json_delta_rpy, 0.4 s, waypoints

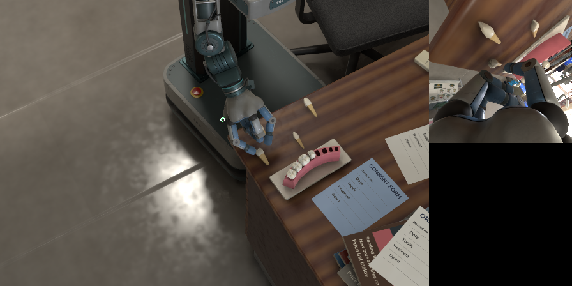R 456 -328 49, 68 -7 -73, 72 -7 69, 0, tips 0 22 128, 24 0 158, 0 -18 96, -24 0 158. Base. Camera 1132 -944 1737, -39 27 -88, 62 78 -3

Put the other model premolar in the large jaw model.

{"arm": {"position": {"x": -0.2, "y": 0.0, "z": -12.4}, "rotation": {"roll": 0.0, "pitch": 0.0, "yaw": 0.1}, "thumb": {"thumb_x": 0.0, "thumb_y": 7.1, "thumb_z": -7.1}, "index": {"index_x": -0.3, "index_y": 0.0, "index_z": 0.7}, "middle": {"middle_x": 0.0, "middle_y": -4.6, "middle_z": 0.8}, "ring": {"ring_x": 0.3, "ring_y": 0.0, "ring_z": 0.7}}}
